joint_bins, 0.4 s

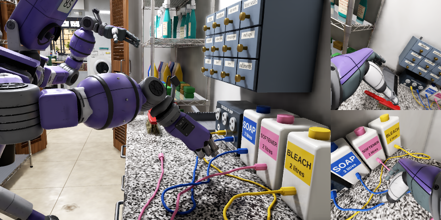R joints 100 84 -67 111 -124 59 -60, 570 -398 86, 54 45 -71, 41 -88 -25, 29, tips 15 16 124, 15 78 125, 6 44 75, -10 40 66. L joints 100 64 -8 105 91 -85 73, 499 277 388, 27 -82 -51, -95 -30 -2, 96, tips 15 12 123, 21 -106 124, 4 -106 125, -13 -107 122. Torso joints 342. Base. Camera 237 -1006 338, 33 92 -21, 94 -33 2

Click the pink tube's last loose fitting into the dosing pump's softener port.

120 145 127 149 141 91 82 78 128 128 128 128 128 128 128 128 128 128 128 128 128 128 128 128 128 128 128 255 128 128 128 128 128 128 128 128 128 128 128 128 128 128 128 128
